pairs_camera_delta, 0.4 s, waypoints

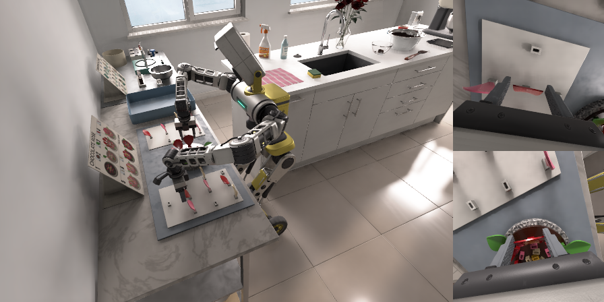R -216 -80 1355, 5 73 68, 99 -15 8, 58. L -202 188 1075, 5 76 65, -38 -58 72, 72. Base. Camera 895, -5 -76 -65

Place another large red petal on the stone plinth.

R: position x=+0 y=+0 z=+0 grip=-4 | L: position x=+1 y=+1 z=+1 grip=-16 | base forward=+0 left=+0 turn_left=+0.0
